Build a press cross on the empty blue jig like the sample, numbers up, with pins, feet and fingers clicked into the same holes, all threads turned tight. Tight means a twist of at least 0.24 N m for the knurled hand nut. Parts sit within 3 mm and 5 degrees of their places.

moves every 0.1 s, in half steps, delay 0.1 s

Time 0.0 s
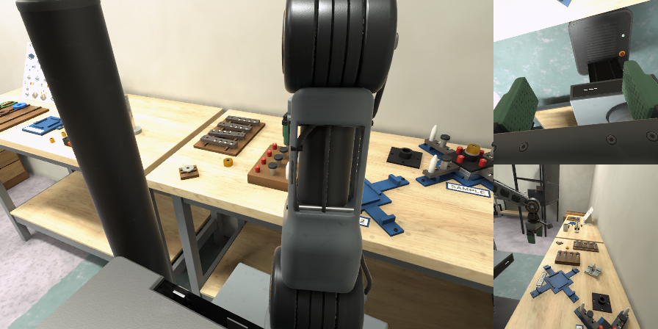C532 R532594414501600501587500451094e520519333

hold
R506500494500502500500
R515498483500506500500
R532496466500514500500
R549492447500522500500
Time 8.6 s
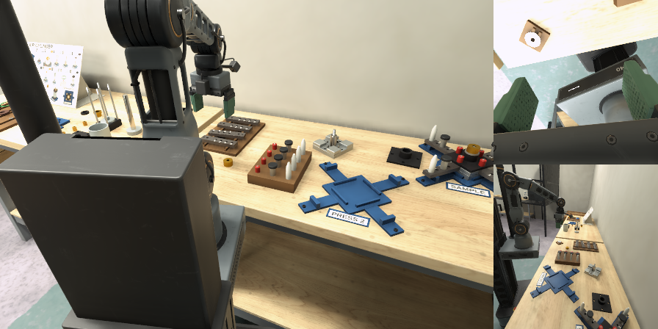C532 R473594468500600501588500452094e462519388

B518498441
B516498447
R500500500 B514499454
B512499461
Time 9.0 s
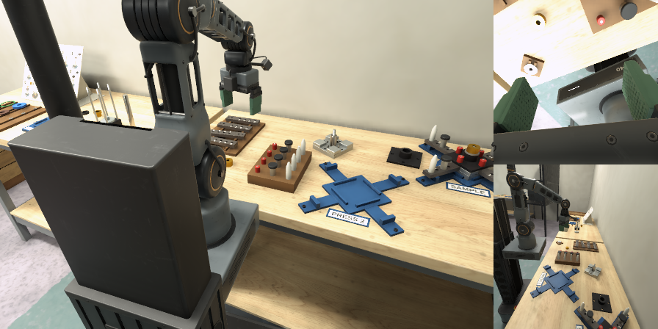C532 R494594472500600500575500434094e466519396

B509499468
B507499476
B504499484
R498500502500498500500
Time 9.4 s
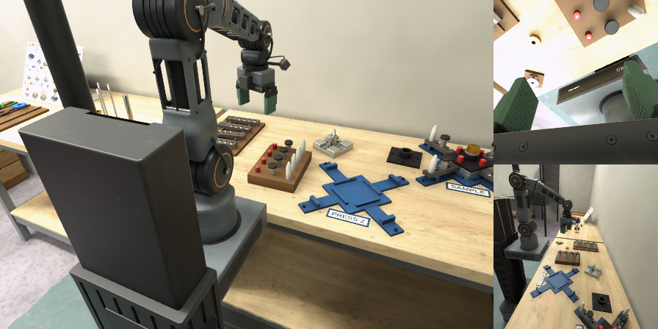C532 R504594473500600500569500427094e469519399

hold
hold
hold
R515506509500500500460 B500500500
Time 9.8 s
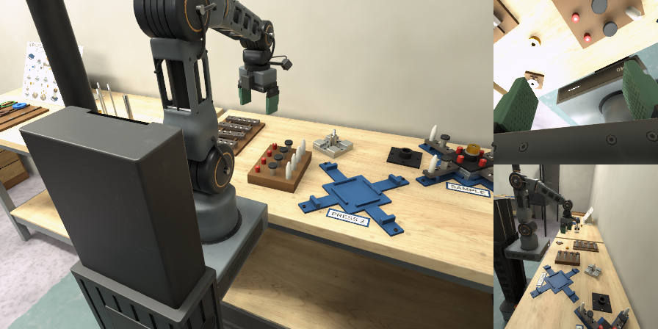C532 R505594473500600500568500427094e469519400

R535514518500500500460
R562526534500500500460
R583536547500500500460
R597542554500500500460
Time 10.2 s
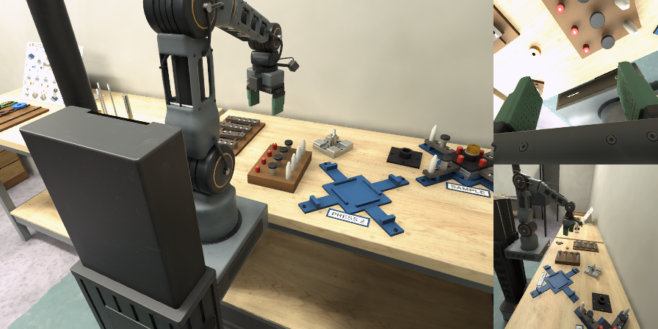C532 R512597477500600500569500427079e473519407

R603544556500500500468
R603544556
R605544556
R605544556
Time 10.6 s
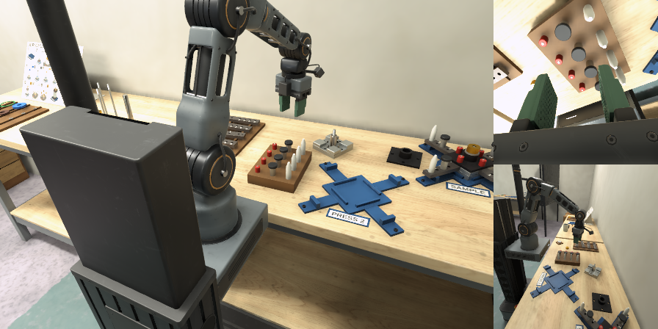C532 R534607488499600500569500427043e487523425

R605546556
R603550556
R597554554
R583554547
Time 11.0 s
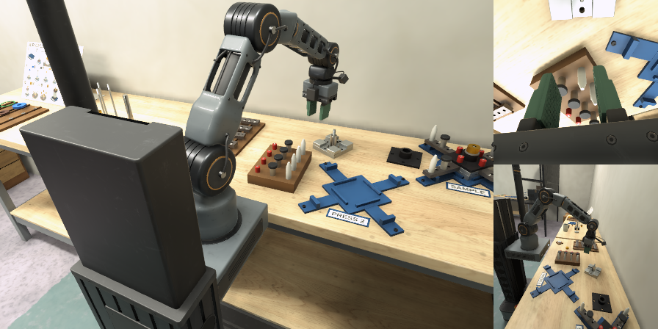C532 R556617500499600500569500427038e504536441

R564552536
R539542522
R519532511
R508516504
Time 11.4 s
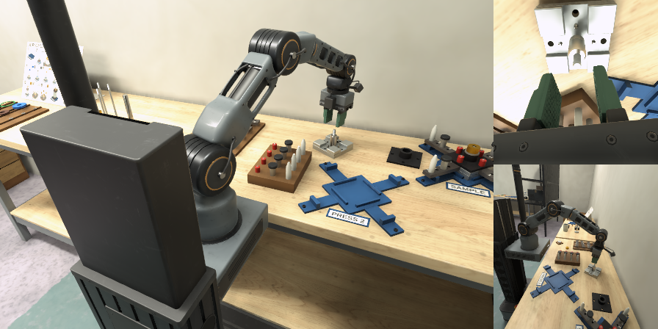C532 R570628508499600500569500427038e515551449

hold
hold
hold
hold
R498514498
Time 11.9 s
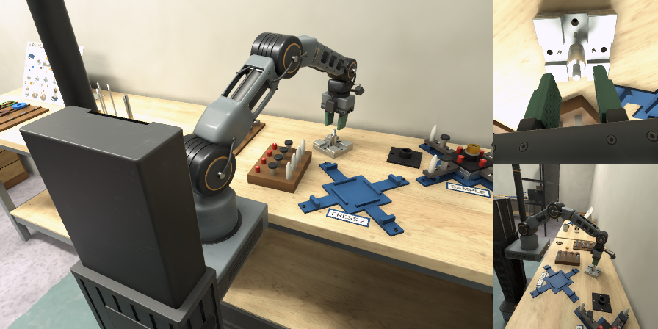C532 R571630508500600500569500427038e516552450

R498532496
R500552498
R500560500
R500550500
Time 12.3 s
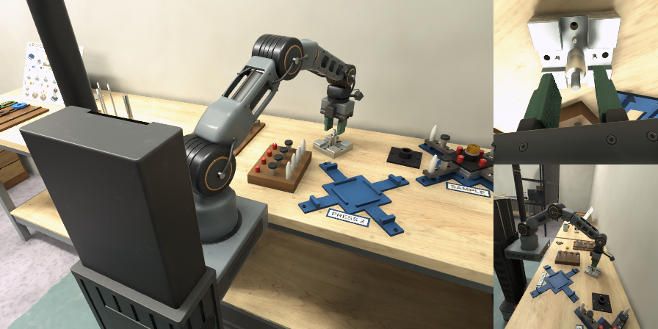C532 R571637508500600500569500427038e516554451

R500532500500500500477
R500516500
hold
R500502500
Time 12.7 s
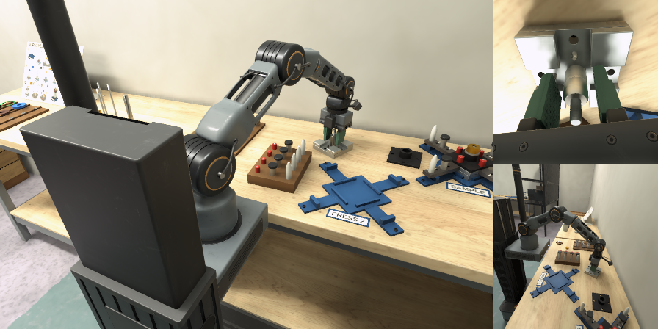C532 R571645508500600500569500427038e518557452

hold
hold
hold
hold
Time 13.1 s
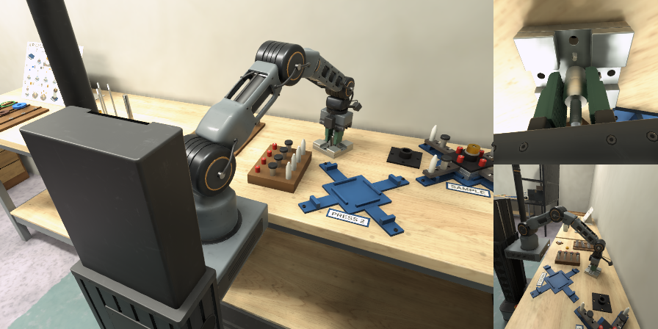C532 R571645508500600500569500427023e518558452

R500494500
R500486500
R500470500
R500452494500502500500
R502438464502506498500
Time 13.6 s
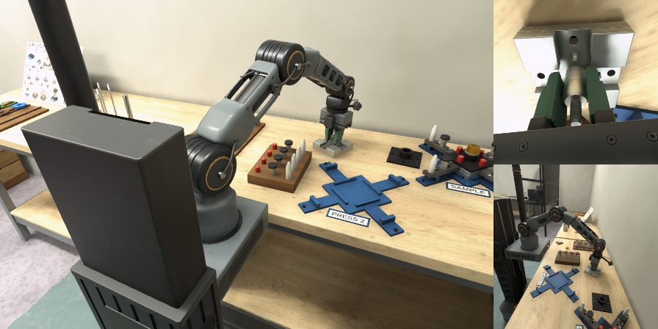C532 R571643508499600499568500427023e518557452

R502430428502510498500
R502442404500512500500
R502460398500512500500
R502476394500512500500
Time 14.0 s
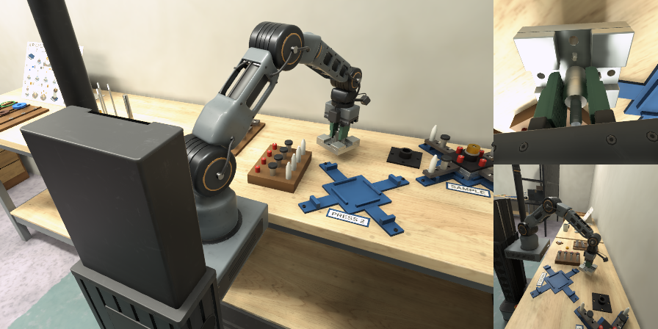C532 R571633492500600500563500422023e515545443

R504474394500512500500
R502472392500514500500
R502474394500514500500
R502480394500512500500
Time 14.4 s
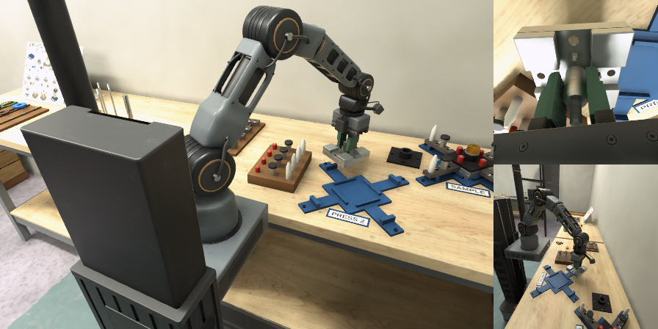C532 R572630469500600500555500416023e511536431

R502484396500512500500
R504492402500512500500
R503502414500510500500
R501510442498508500500
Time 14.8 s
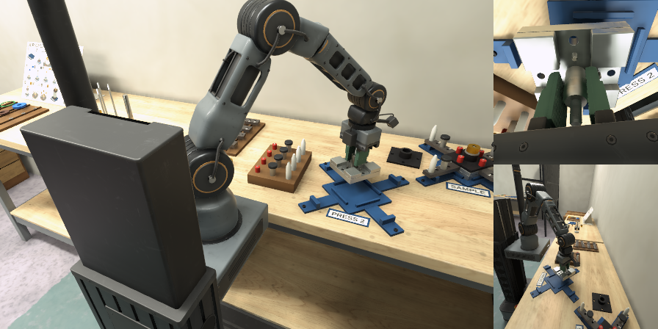C532 R573630447500600501547501412023e509530421

R500514470
R501510490500502500500
R500506498
R500498500
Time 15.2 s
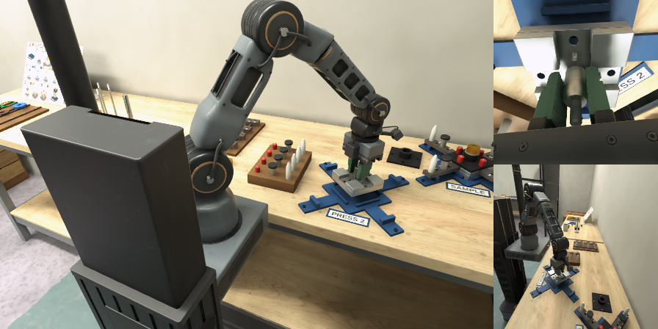C532 R573634441500600500545500410023e510531418

R498496500
R498494500
hold
hold
